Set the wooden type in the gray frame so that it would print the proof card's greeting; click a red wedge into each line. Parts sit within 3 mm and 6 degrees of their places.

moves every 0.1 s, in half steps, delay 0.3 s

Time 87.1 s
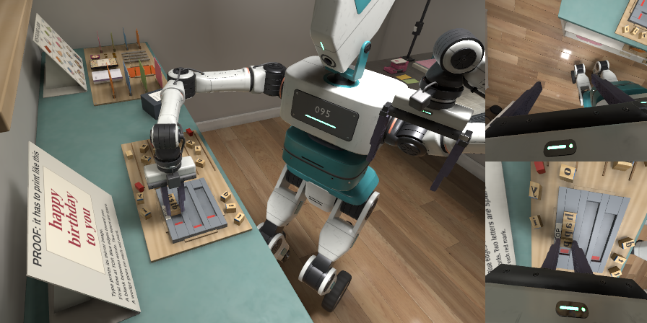C539 R458684415500600500592500540029e457617490 L592613385500600500423500564128e657580375

R498502502500500500509
R500500502
hold
hold
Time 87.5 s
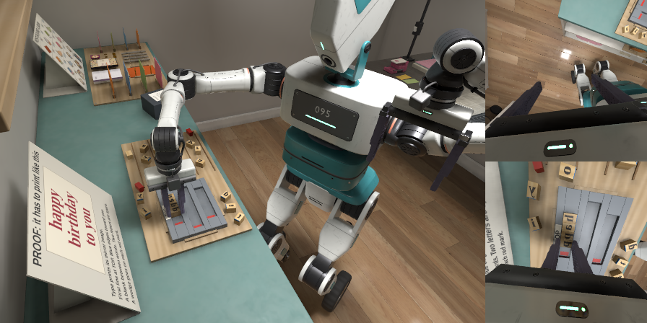C539 R458686416500600500592500540029e456618491 L592613385500600500423500564128e657580375

hold
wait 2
R500492500
R498482500500498500500
R494472502500492500500
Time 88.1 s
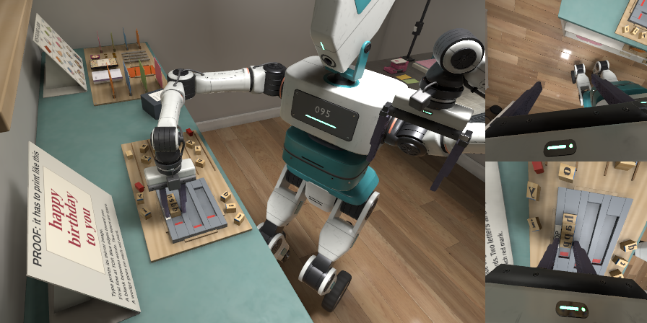C539 R458686416500600500592500540038e456618491 L592613385500600500423500564128e657580375

R486468505500482500500
R469474514500460500500
R455484522500438500500
R445492527500424500500
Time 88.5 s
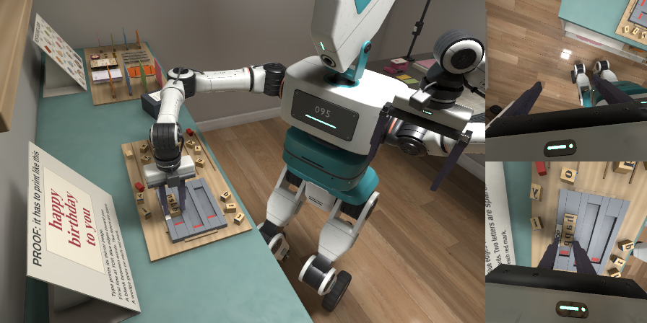C539 R457682416500600500591500542038e456617491 L592613385500600500423500564128e657580375

R438498529500418500503e495496522
R436500531500416500500e497494524
R436502531500416502500
R436502529500416502500
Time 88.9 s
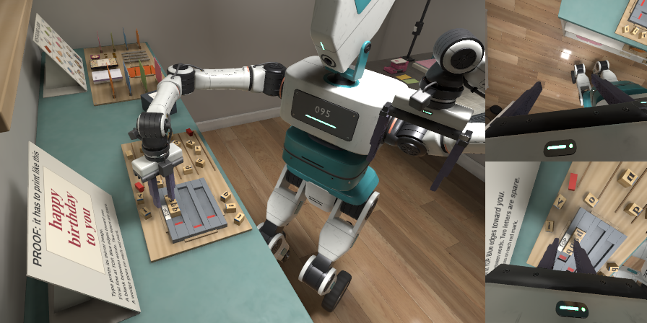C539 R448678420500600500565500576038e455616495 L592613385500600500423500564128e657580375

R441502527500420500500
R453510524500434500500
R467514516500454502500
R482516507500476502500
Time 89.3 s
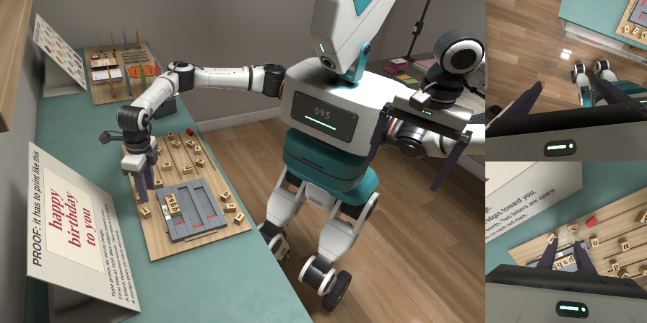C539 R434678427500600500508500600041e455615499 L592613385500600500423500564128e657581375

R494514502500490500500
R500514500
R500512500
hold
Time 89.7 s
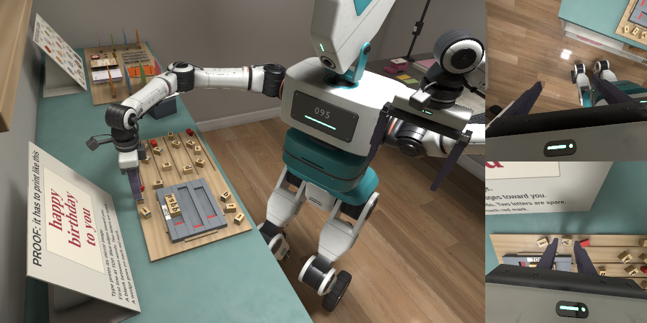C539 R427681431500600500472500596041e455617500 L592613385500600500423500564128e657581375

R500502500
hold
hold
hold
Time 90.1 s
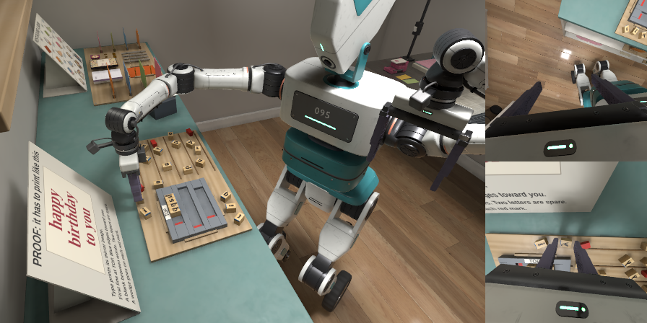C539 R427683431500600500470500596041e455618500 L592613385500600500423500564128e657581375

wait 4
R502516500
R502530500500502500460
R500524500
R500508500
hold
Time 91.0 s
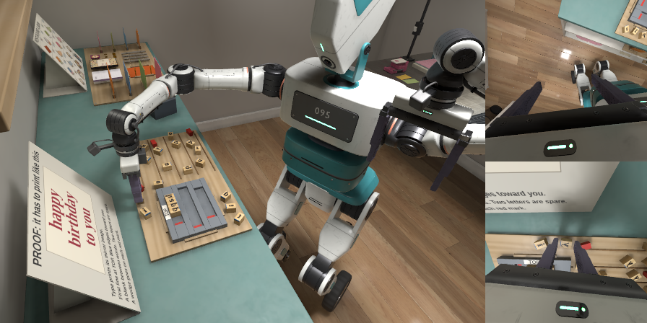C539 R427686431500600500471500596041e454618501 L592613385500600500423500564128e657581375

R500500500
hold
R500498500
R500486500
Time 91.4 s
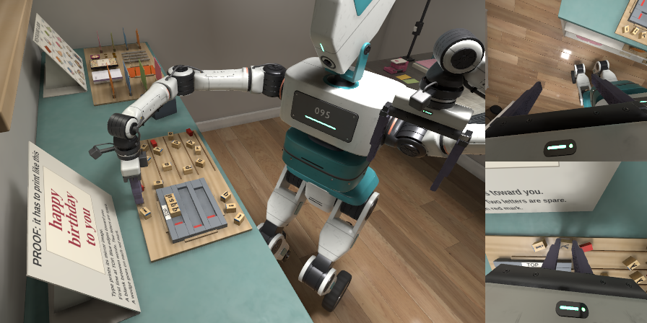C539 R427688431500600500471500596029e454620501 L592613385500600500423500564128e657581375

R500470498500498500500
R506454496500490500500
R516448491500478500500
R533458480500454500500
R550474471500428500500
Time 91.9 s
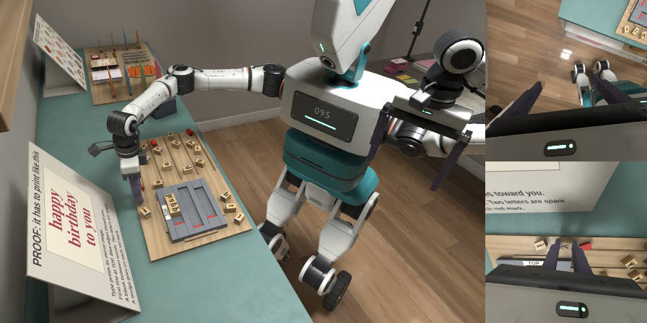C539 R427686431500600500471500596029e454618501 L592613385500600500423500564128e657581375

R560486463500412500500
R566496459500406500500
R568500459500402500500
R570502460500402498500
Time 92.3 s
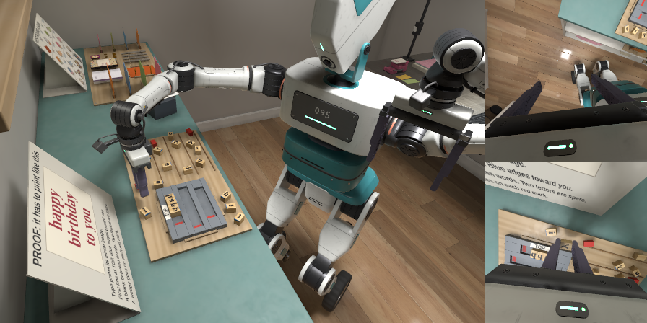C539 R434676427500600500440500580029e455615498 L592613385500600500423500564128e657581375

R568502459500404498500
R564502461500408500500
R552504471498426500500e507496474
R535508480498448498500
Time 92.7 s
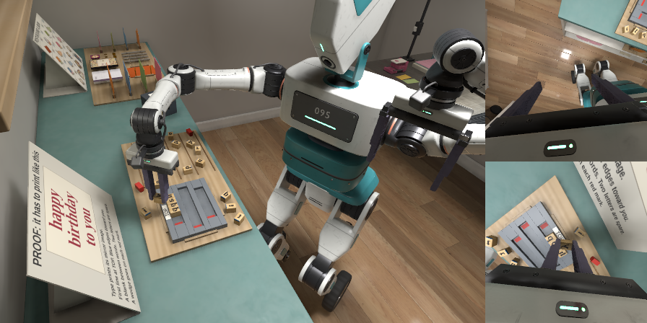C539 R448675418500600500402500519029e456615492 L592613385500600500423500564128e657581375

R519510489500472498500
R506510494500490500500
R500510498500498500500
R500510502
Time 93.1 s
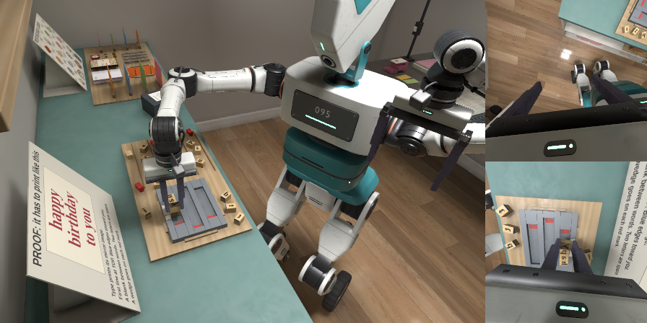C539 R460676411500600500407500464029e458615486 L592613385500600500423500564128e657580375

R500508500
hold
R500500500
hold
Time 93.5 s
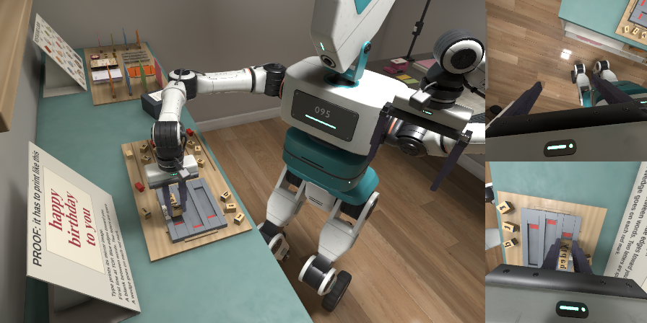C539 R460678410500600500409500459029e458616485 L592613385500600500423500564128e657581375

R500500502
R498512502
R498522502
R498526502
R500522500
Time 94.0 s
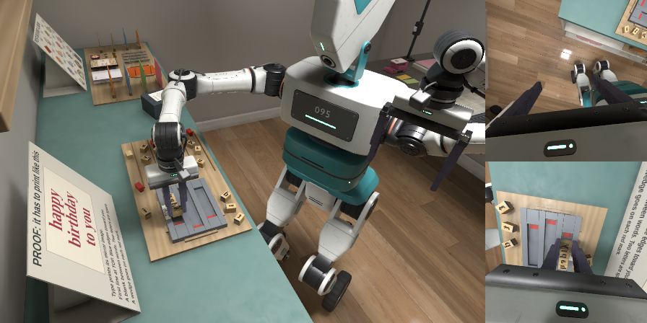C539 R460679410500600500409500460029e458616485 L592613385500600500423500564128e657580375

R500518500
R500514500
R498510504
R498504504500500500510
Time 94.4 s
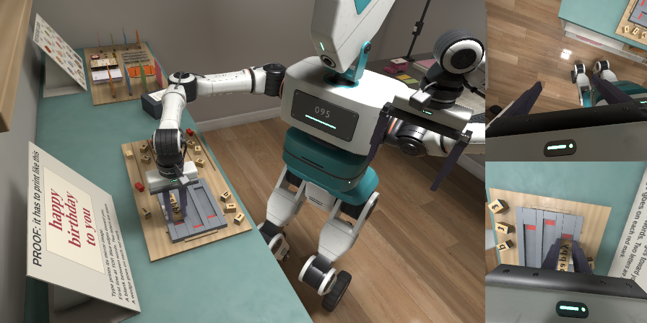C539 R460684411500600500408500460029e458619486 L592613385500600500423500564128e657580375

R498500504500500500509
hold
hold
hold
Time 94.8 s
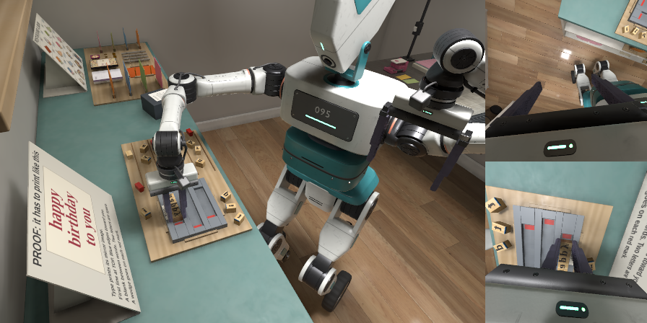C539 R460686411500600500408500460029e458619486 L592613385500600500423500564128e657580375

hold
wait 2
R502490498
R502478500
R497468510500502500500
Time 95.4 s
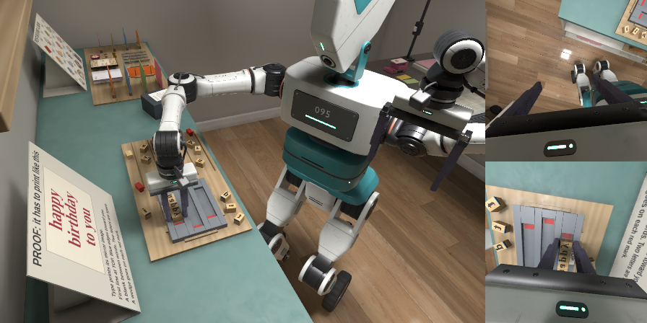C539 R460686411500600500408500460038e458619486 L592613385500600500423500564128e657580375

R495464526500506500500
R489470556500514500500
R486482583500522500500
R483492601500526500500
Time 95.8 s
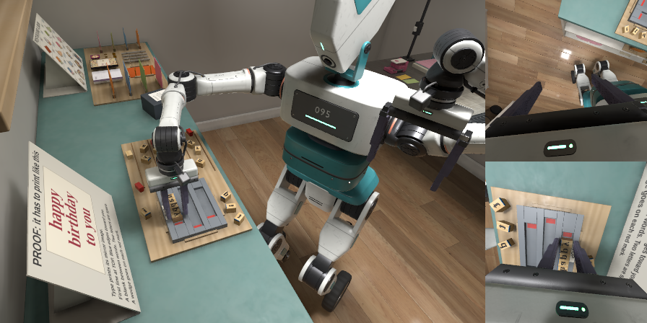C539 R460682412500600500408500460038e457618487 L592613385500600500423500564128e657580375

R480498611502528500500
R480500613502530498500
R480500615502530498500
R480500615502530500500
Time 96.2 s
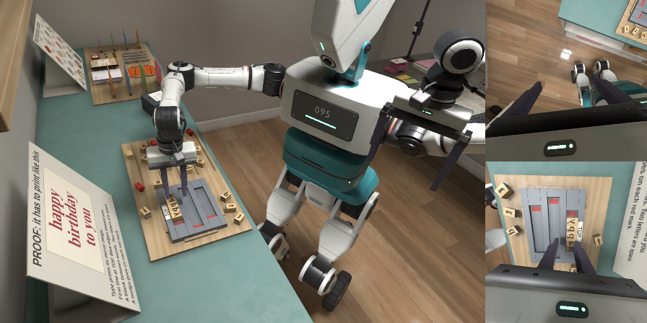C539 R458677425500600499404500472038e454616504 L592613385500600500423500564128e657581375

R480500615502528500500
R480500613500528498500
R480502613500530498500
R480502613502530498500
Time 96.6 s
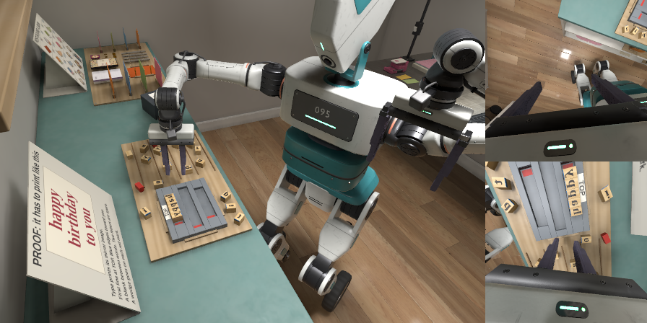C539 R453677454499600500400499496038e456618528 L592613385500600500423500564128e657581375

R480500613502528500500
R480502611502528500500e560510581
R482506607502526500500e560514573
R486512585502522498500e549514553 Le498502500
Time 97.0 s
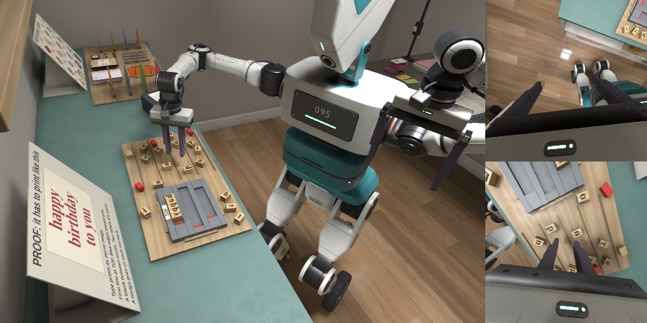C539 R449677479500600499402500519038e466619552 L592613385500600500423500564128e657581375

R489518560502516500500
R492520532502508500500
R497518512
R498514502
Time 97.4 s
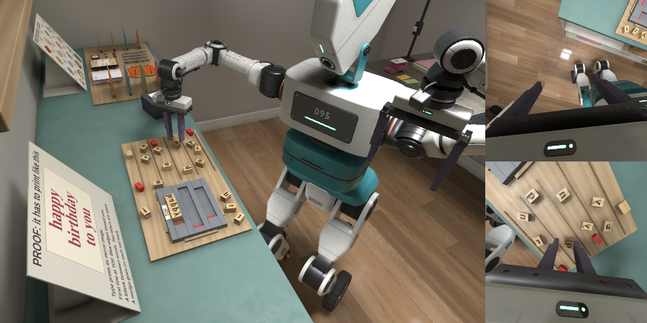C539 R446678499500600499407500536038e479621568 L592613385500600500423500564128e657581375

R500514500
hold
hold
hold
